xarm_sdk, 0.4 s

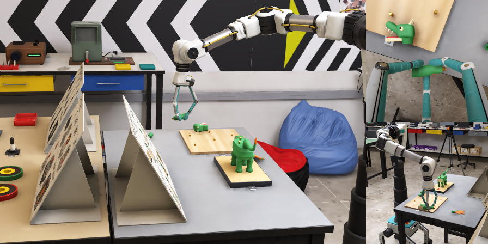R 616 -526 57, 1 2 -100, 98 -19 0, 20, tips 0 -15 198, 12 5 198, -19 10 200. Base. Camera 1004 1634 709, -17 -94 -29, -98 17 3
arm.set_servo_cartesian([616.4, -526.1, 57.2, 179.7, -1.2, 78.8])
arm.set_gripper_position(97)
arm.move_thumb(0.0, -14.7, 197.9)
arm.move_index(12.3, 4.6, 197.8)
arm.move_middle(-18.9, 9.7, 199.7)
base.move(0.0, 0.0, 0.0)

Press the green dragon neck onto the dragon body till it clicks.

arm.set_servo_cartesian([633.2, -515.1, 52.1, 176.9, -2.9, 114.2])
arm.set_gripper_position(26)
arm.move_thumb(0.0, -12.1, 197.3)
arm.move_index(6.7, 5.1, 196.3)
arm.move_middle(-8.5, 4.0, 196.7)
base.move(0.0, -0.2, 0.0)
